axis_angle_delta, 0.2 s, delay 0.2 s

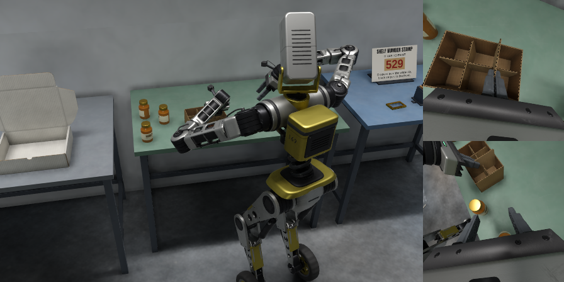R 394 -91 181, 32 49 -81, 84 -55 0, 64. L 484 121 92, 63 -15 -76, -23 -97 0, 2. Base. Camera -981 977 1174, 69 -40 -60, -50 -87 1

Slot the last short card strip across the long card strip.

left position: 0.0 0.0 -0.5; gripper: 0.0
base: 0.0 0.0 0.0
